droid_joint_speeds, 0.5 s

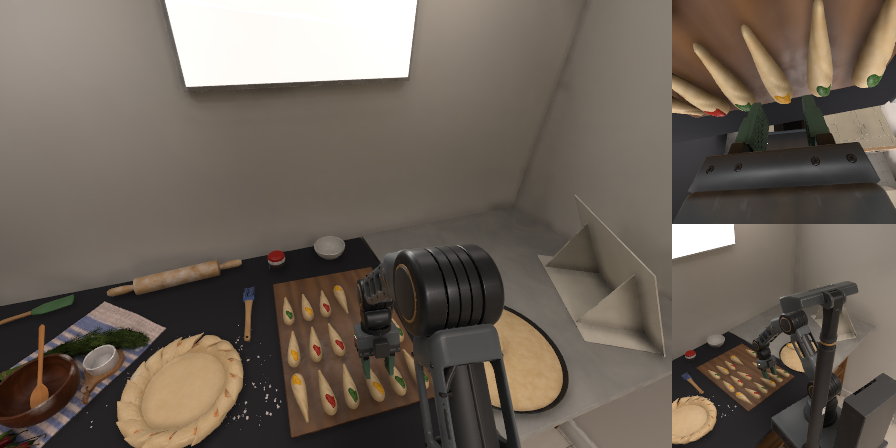R joints -4 35 107 0 60 0, 431 24 73, -38 -3 -93, 8 -100 0, 44. Torso joints 590. Base. Camera 29 158 739, 84 -8 -54, -9 -100 0

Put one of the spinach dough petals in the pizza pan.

[-0.28, 0.03, 0.03, 0.12, 0.18, 0.14, 0.53, 0.000, 0.000, 0.000, 0.000]
